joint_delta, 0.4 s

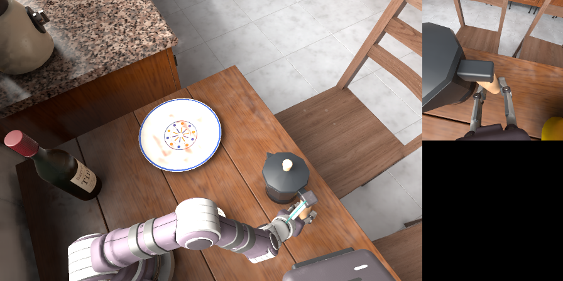R joints 57 60 -18 91 -32 -14 -39, 224 -344 48, 56 -44 -70, -37 -89 26, 24. Camera 36 -207 713, 42 17 -89, 29 -96 -5

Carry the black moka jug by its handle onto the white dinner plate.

R369290509752583457531476
